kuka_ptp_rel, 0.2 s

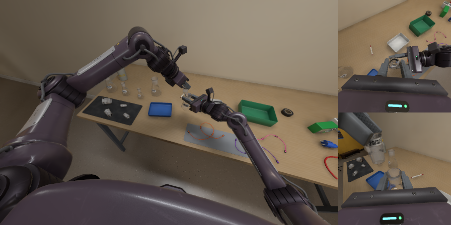R joints 26 24 -31 96 -33 -14 -142, 618 21 173, 61 75 -25, 77 -64 0, 34. L joints 81 38 -63 99 -71 -12 -82, 591 37 278, 46 -48 -75, -72 -69 0, 32. Torso joints 716. Camera 130 16 622, 61 14 -78, 22 -98 0

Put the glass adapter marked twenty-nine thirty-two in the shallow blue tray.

R: PTP_REL {A1 2.58, A2 -2.57, A3 -2.13, A4 -8.59, A5 1.87, A6 3.99, A7 -3.56}
R: GRIP(24.1)
L: PTP_REL {A1 -2.61, A2 4.95, A3 0.27, A4 2.36, A5 1.64, A6 -1.86, A7 0.87}
L: GRIP(21.9)
